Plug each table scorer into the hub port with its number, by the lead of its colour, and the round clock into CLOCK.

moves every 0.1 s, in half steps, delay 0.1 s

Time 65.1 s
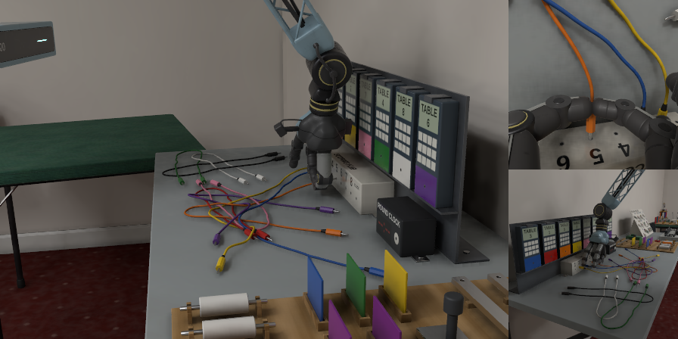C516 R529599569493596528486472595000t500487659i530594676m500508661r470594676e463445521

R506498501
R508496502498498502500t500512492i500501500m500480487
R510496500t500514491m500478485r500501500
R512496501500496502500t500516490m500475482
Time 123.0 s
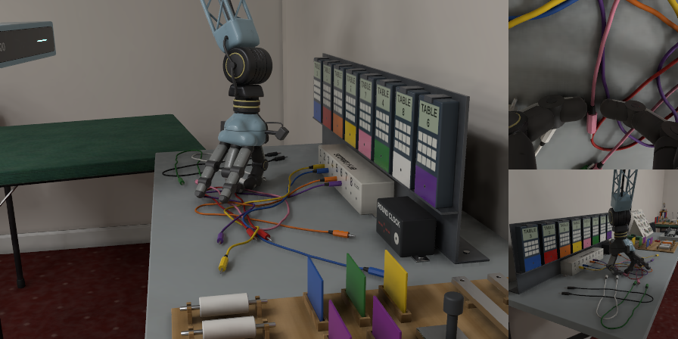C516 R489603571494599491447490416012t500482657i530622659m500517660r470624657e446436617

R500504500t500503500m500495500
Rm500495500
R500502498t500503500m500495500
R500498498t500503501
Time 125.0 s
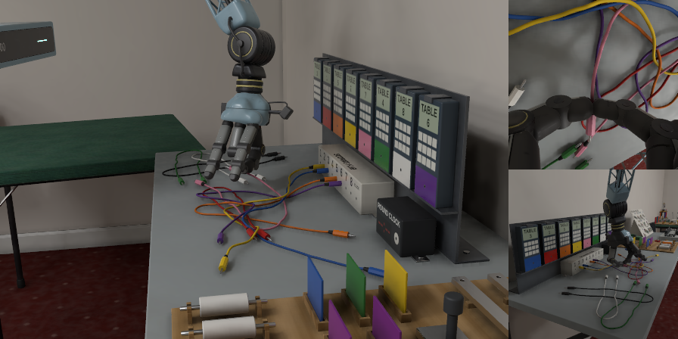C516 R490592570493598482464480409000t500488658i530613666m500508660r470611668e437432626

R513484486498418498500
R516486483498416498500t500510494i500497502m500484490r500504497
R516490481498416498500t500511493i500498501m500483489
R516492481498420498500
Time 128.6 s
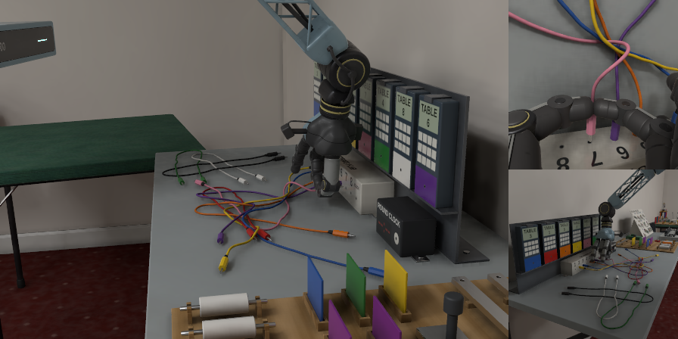C516 R529597550487596526485472595000t500489659i530595677m500509661r470594676e457456498

R509508504
R507506504
R506502501
R508498502
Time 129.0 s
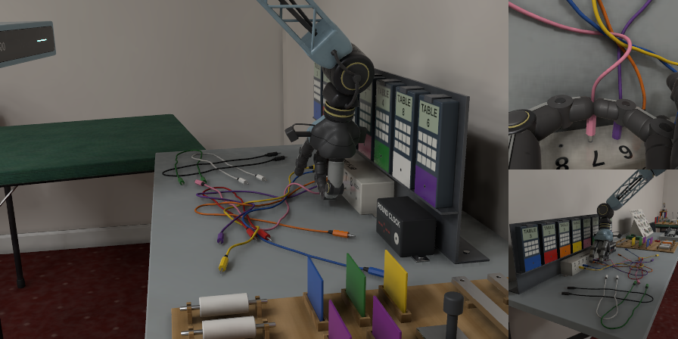C516 R531599551487596526485472595000t500489659i530595677m500508661r470594676e458458499

R510496500500500498500
R512494501
R512492501
hold
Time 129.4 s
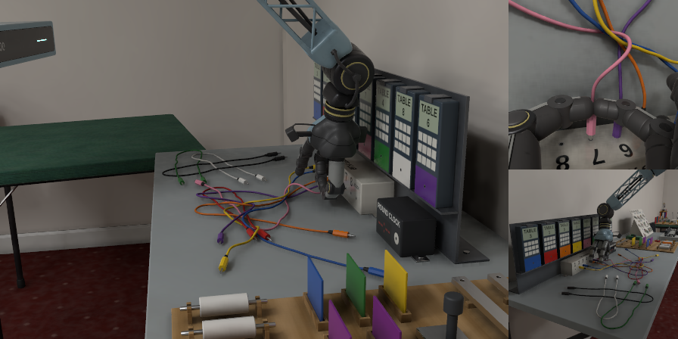C516 R531598551487596526485472595000t500489659i530595677m500508661r470594676e458458499

hold
R512496501500498498500
R518496502500494498500
R526494503501492496500
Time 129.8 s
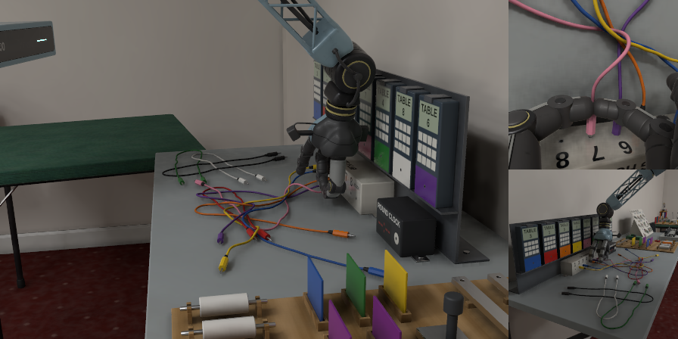C516 R532598551487596526485472595000t500489659i530595677m500509661r470594676e458458499

R532492505501494496500
R532490505501496496500
R530488504
R520492504
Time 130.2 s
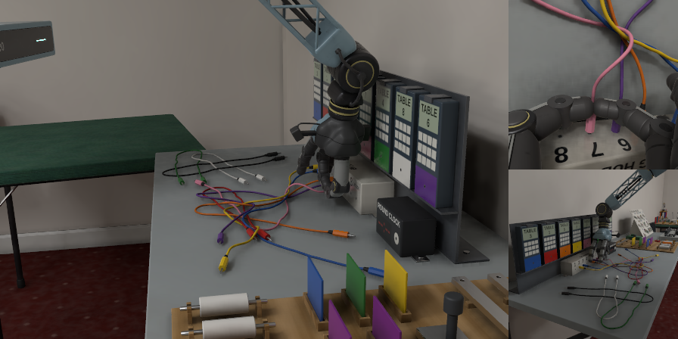C516 R534597551487596526480472594000t500489659i530595677m500509662r470594676e459459500

R520492504
hold
hold
R510494502
R503496503
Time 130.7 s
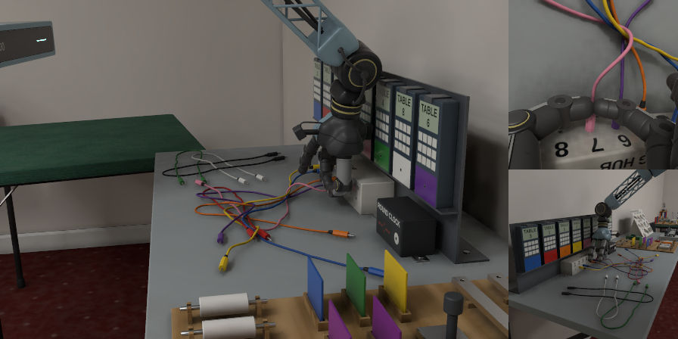C516 R534597551487596526480472594000t500489659i530595677m500509662r470594676e459459500

R500498502
R498498502m500468475
R498496502t500514489i500508496m500477482r500505498
Rt500501495i500520488m500495493r500514493
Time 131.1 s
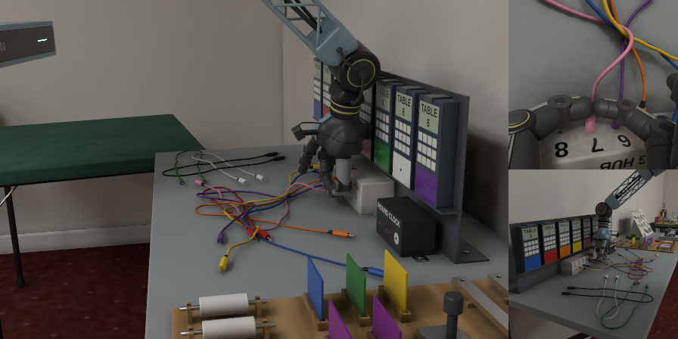C516 R534597551488596526480472594000t500489659i530595677m500509662r470594676e459458499

R500496502t500492498i500520488m500508498r500520489
Rt500491499i500516489m500511499r500523486
R498494500t500490501i500514489m500512501r500518487
R496492499t500495500m500506501r500511491
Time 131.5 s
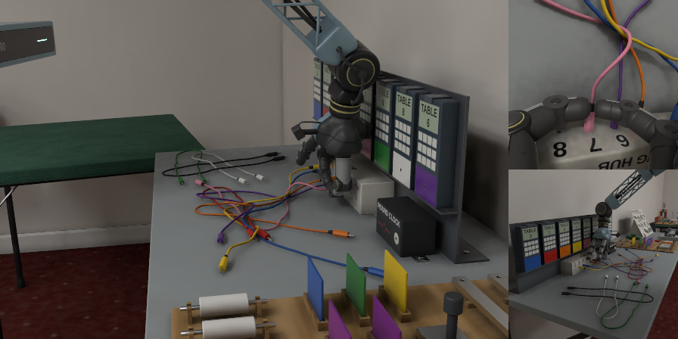C516 R534597551488596526480472594007t500483657i530615665m500514659r470613666e459458499

R492484498t500498500m500501500r500504496
R488480499r500505496
R482480498t500501500
R482484496
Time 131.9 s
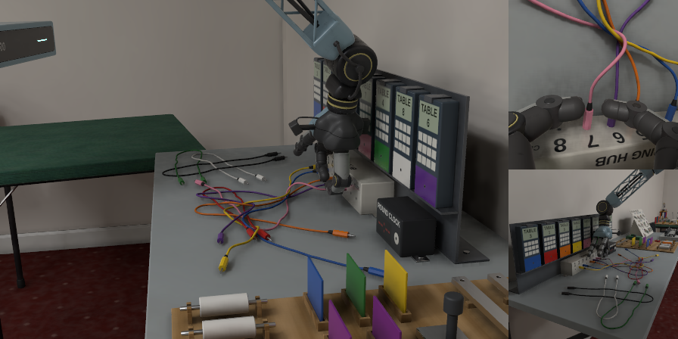C516 R532594551488596526480472594017t500478658i530624657m500519660r470621661e457455498

hold
R496498499
hold
hold
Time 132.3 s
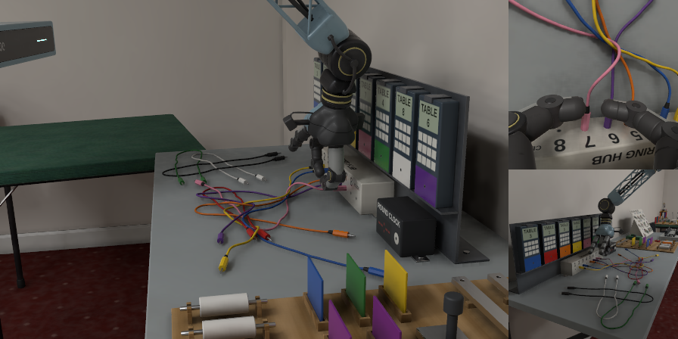C516 R530592550488596526480472594016t500479658i530624657m500519660r470625657e456452497

R494484511496496499500
R488472528495490497500
R472472566493486494500
R455484597491486494500
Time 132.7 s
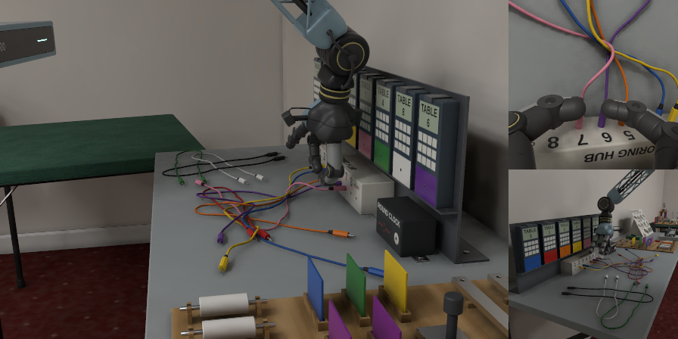C516 R529589553488596524477474594016t500479658i530624657m500519660r470625657e456448499

R448494618491486496500
R446498621493484496500
R446500621493484494500e515468583
R446498619493486494500e513468591
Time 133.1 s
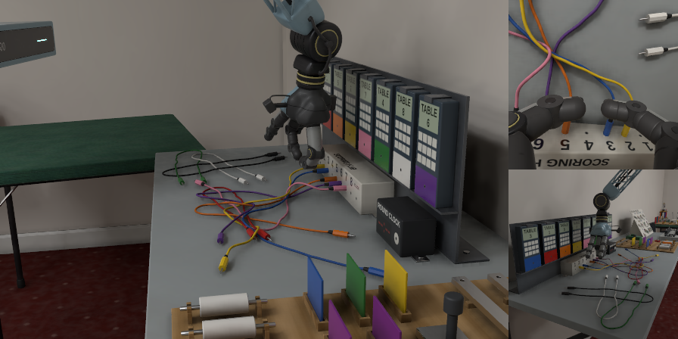C516 R519588575489598517466480592016t500479658i530624657m500519660r470625657e459439515

R444498621493486494500
R444498621493486494500
R444500621495486495500
R446500619495486495500
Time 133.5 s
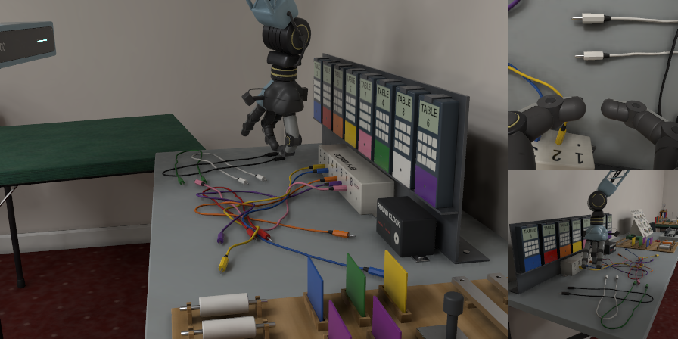C516 R508587600493599511456487589016t500479658i530624657m500519660r470625657e461432536

R447510614495484495500
R454520601495486493500
R469534567495488495500
R485538532497492495500
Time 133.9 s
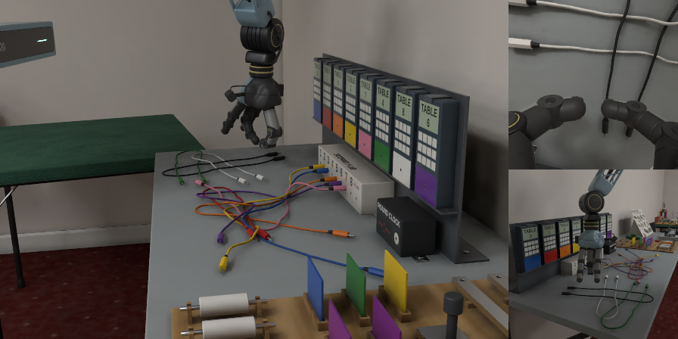C516 R497590623496600506446492584016t500479658i530624657m500519660r470625657e462429559

R496526507
hold
R500500500
hold
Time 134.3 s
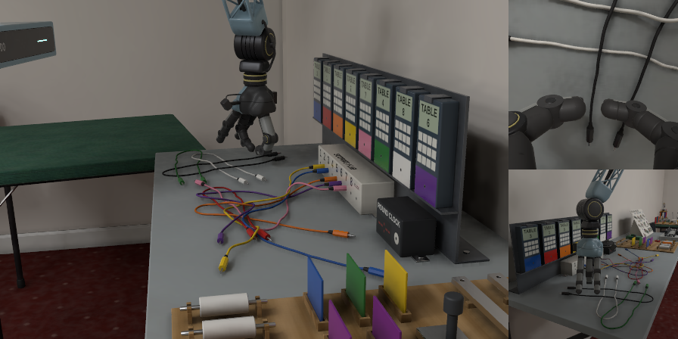C516 R495595627498600505443495582016t500479658i530624657m500519660r470625657e462432566

hold
hold
R512502509
R531508519
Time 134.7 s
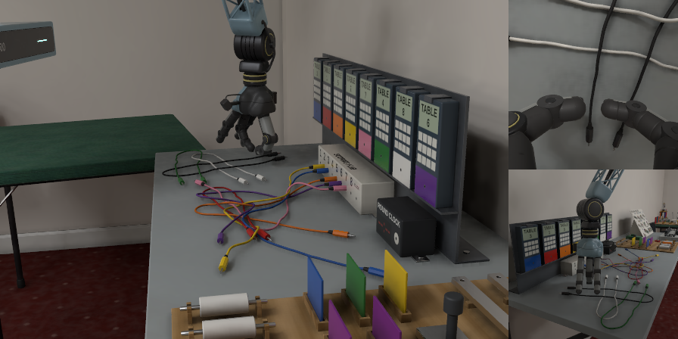C516 R495595627498600505443495582016t500479658i530624657m500519660r470625657e462432566

R549514531500500502500
R558518537
R543524528e517550508
R523528515t500501500m500499500
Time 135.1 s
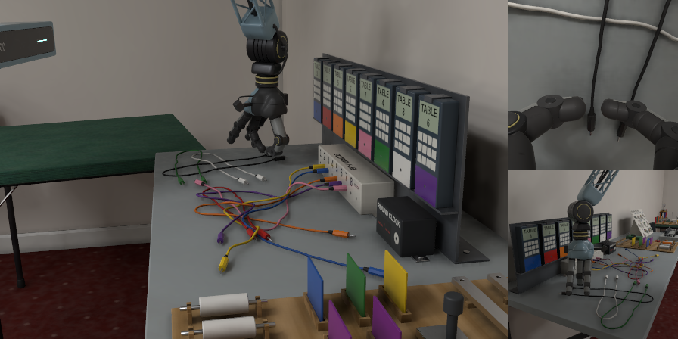C516 R504598633496600504443494582016t500479658i530624657m500519660r470625657e465440567

R507528504t500504500m500495500
R502524500
R500514500t500504500m500495500
Rt500504500m500495500
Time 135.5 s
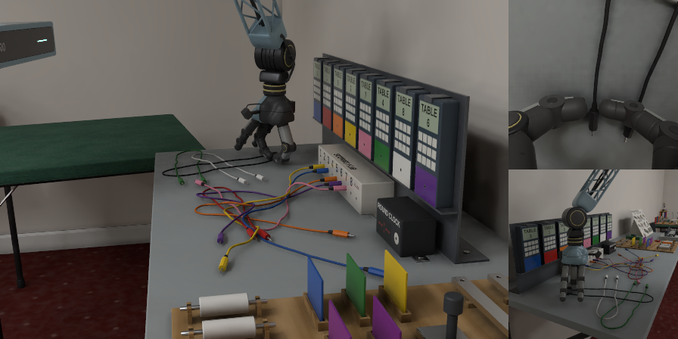C516 R507603635497600504443494582010t500482658i530624657m500515660r470625657e467447569

R498502502m500495500
Rt500503501m500495500
R498500502t500503501m500495500
R498498500t500501499i500499501m500496497r500499501
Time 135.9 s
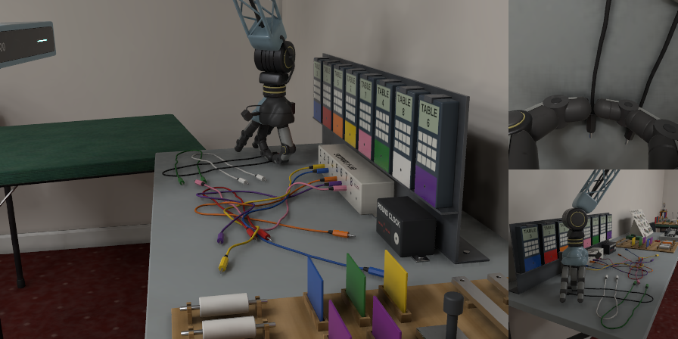C516 R507604635497600504443495582002t500486657i530624657m500511660r470625657e467447569

R498492500502500502500t500502499i500497503m500494497r500497502
R500484500503500503500t500503498i500496504r500497503
R500472498505500503500i500495504m500495498r500496503
R498464498507500506500i500495504m500495497r500494505
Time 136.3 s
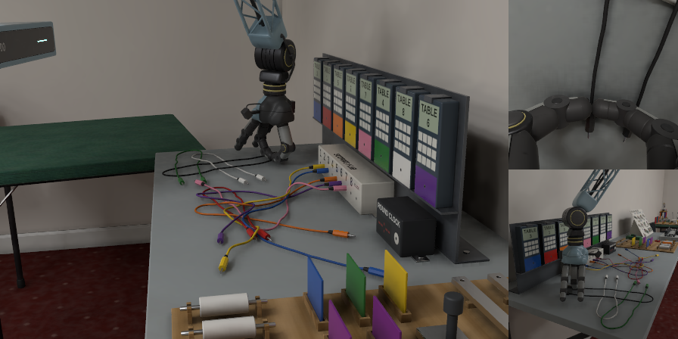C516 R507602635496600505443493582000t500486658i530622659m500508660r470623659e467446567

R498464498509500506500t500504498i500495504m500494497r500495504
R499470496507500506500i500493505m500493496r500499501
R498482498505500503500t500505498i500493505m500492496r500502499
Rt500505497i500494504r500501499
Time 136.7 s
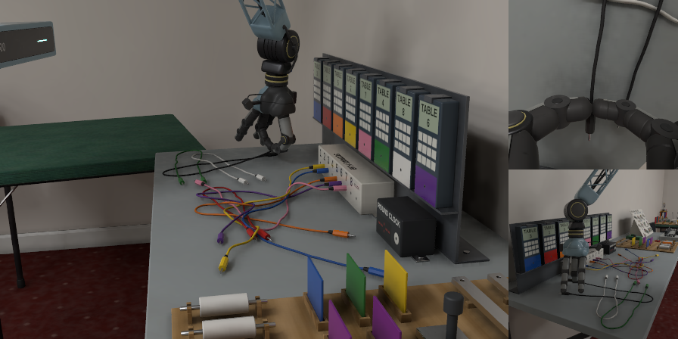C516 R507595635493599511444487582000t500486658i530616664m500508660r470614666e467443560

Rt500506497i500494504m500491495r500499501
Ri500494504m500490494r500497502
Rt500507496i500494504m500489493r500496503
hold
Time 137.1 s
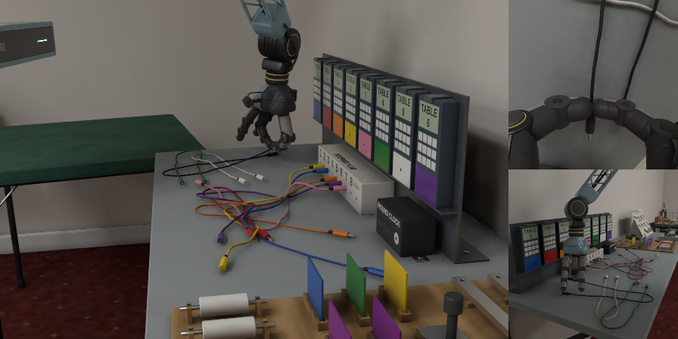C516 R506594635492599512444486581000t500487658i530608669m500508660r470614666e467443559

R490498498t500508496i500496502m500487493r500496503
R475492495500498500500
R446482493500494500500t500509495i500496502m500486491
R416472490498490500500i500495502
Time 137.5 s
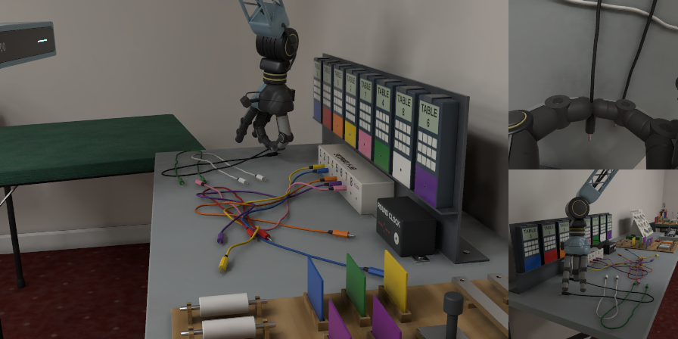C516 R504594634492599512443486581000t500487658i530603673m500508660r470610669e466441558

R393470494498486500500i500494503
R383476504500480500500
R382486518500474502500i500496502r500499500e478458526
R383494532498468502500e483472541
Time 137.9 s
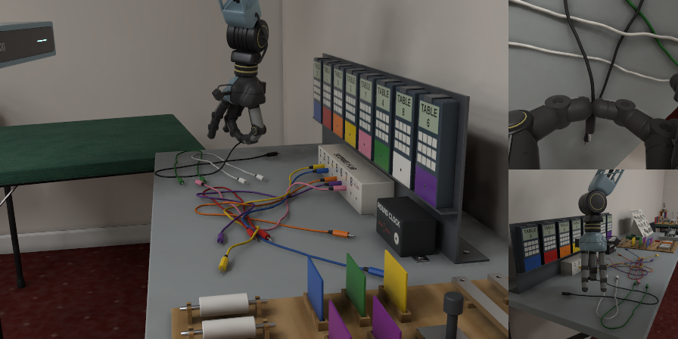C516 R484588634492599511435487575000t500487658i530597675m500508660r470609670e461428561

R383498541498464502500r500499501
R385498543498464500500t500511493m500483488r500495503
R385500541500464500500t500510494m500484489
R383500542500464500500r500497501
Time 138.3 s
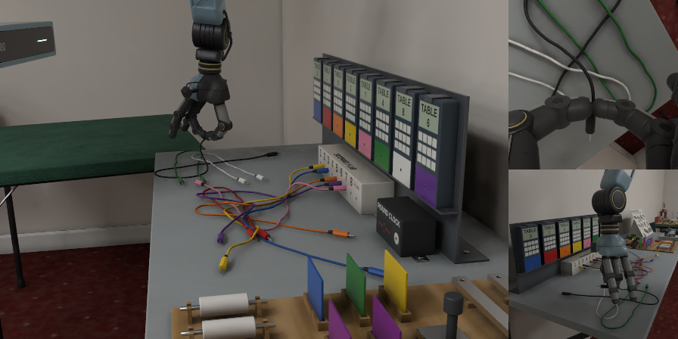C516 R460588641490599507419488557000t500487658i530595676m500508660r470607671e457422572

R387506539500466502500t500509495m500485491r500498501
R398518538498466502500r500497501
R425530527500472500500r500495502
R460538516500482500500t500510494m500484489
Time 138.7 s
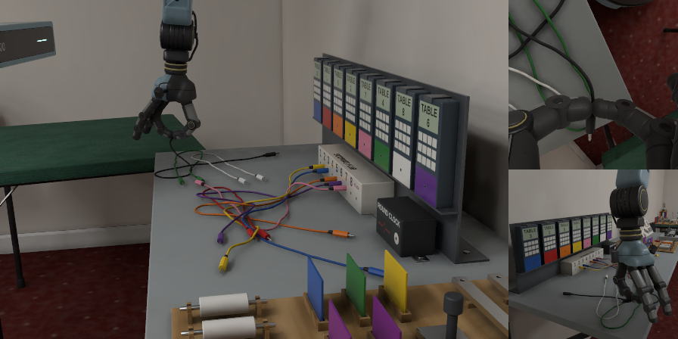C516 R437589649488599504407488535000t500487658i530595676m500508660r470602673e451420588

R485540505t500512493m500481487r500496502
R498542500500496500500t500511493i500499500m500482487r500495502
R498538502t500509494i500498501m500485490
R498534500i500499500
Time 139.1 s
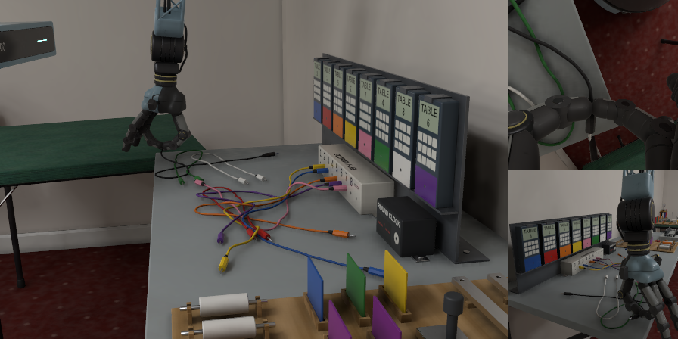C516 R431597651488599503404488527000t500487658i530594676m500508661r470596676e451426597

R500524500t500504497m500492495r500501500
Rt500501500i500501500m500499500r500502499
Rt500499500m500501500
hold
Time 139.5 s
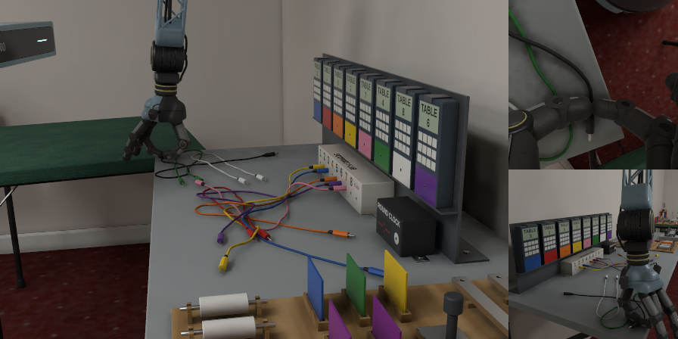C516 R431603651488599503404488526000t500487658i530594677m500508661r470595676e451429601

Rt500498500m500501500r500501500
Rt500498500m500502500
Rt500494500i500502499m500506500r500502499
Rt500490500i500515491m500510500r500514492
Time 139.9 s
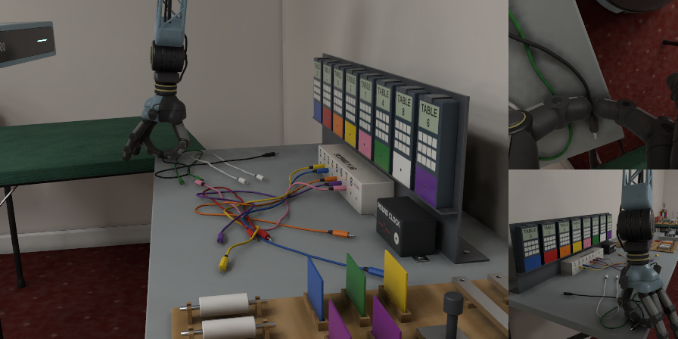C516 R431603651489599503404488526001t500485658i530595677m500509661r470597676e451429601

Rt500487499i500517491m500510499r500518489
Ri500517490r500519488
Ri500515489r500516489
Rt500501500i500512490m500501500
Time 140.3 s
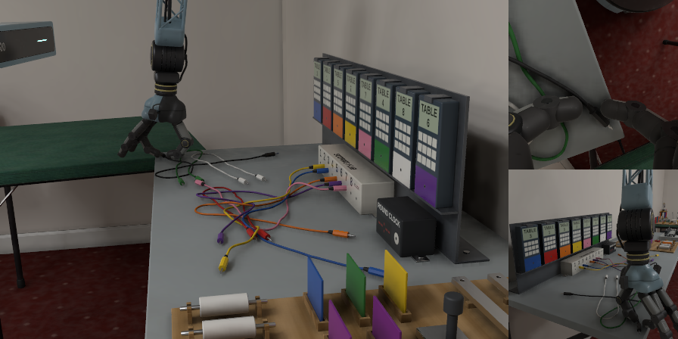C516 R431603651489599503404488526021t500474657i530611668m500519660r470613666e451429601

Rt500504501i500510492r500506495
Rt500505501r500503497
Rt500504501r500502498
Rt500503500
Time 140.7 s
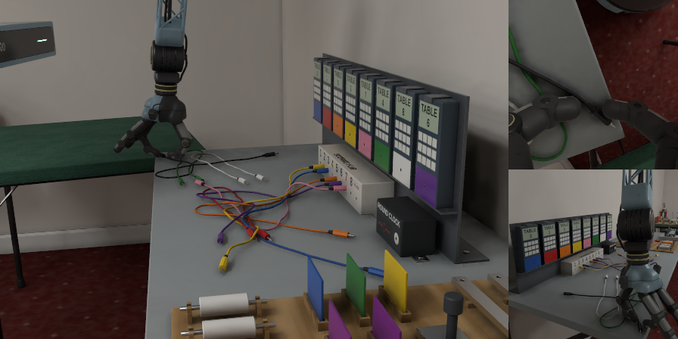C516 R431603651489599503404488526022t500475658i530624657m500520660r470623658e451429601

hold
Rt500502500
hold
hold
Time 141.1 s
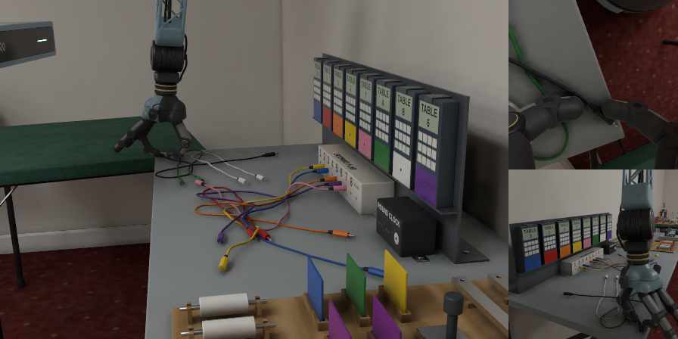C516 R431603651489599503404488526019t500478658i530624657m500520660r470624657e451429601

hold
hold
R498482500t500502499m500499500e507494479
R498462500t500501499e503478468
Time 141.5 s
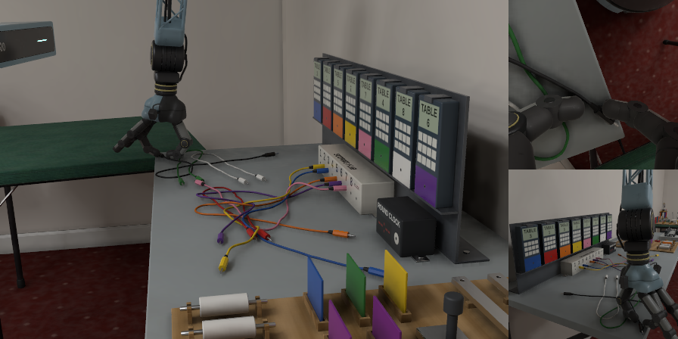C516 R431603651489599503404488526019t500478658i530624657m500520660r470624657e451429601

R501442496t500503498i500497503m500494498r500496503e497462458
R500434498500502502500t500499500i500500499m500499500r500501500e493456458
R510438492500514500500t500502499i500498501m500496498r500498502e488454459
R521454480500530500500t500499501i500502498m500502501r500502498e487456465
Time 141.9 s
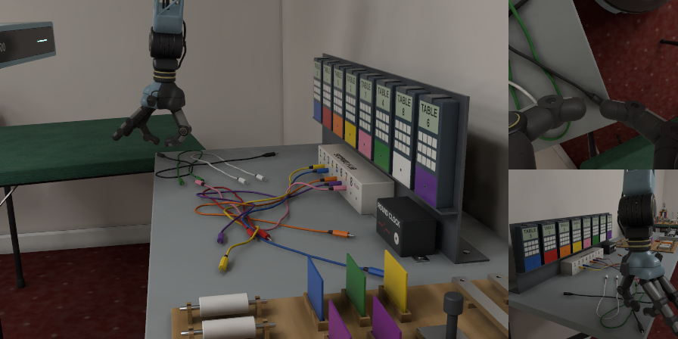C516 R431592651489599503404488527014t500480657i530623659m500517659r470622659e450422594

R534476464500552500500r500501499
R546492455500570500500
R554502448498580500500m500501501
R554504446498582500500
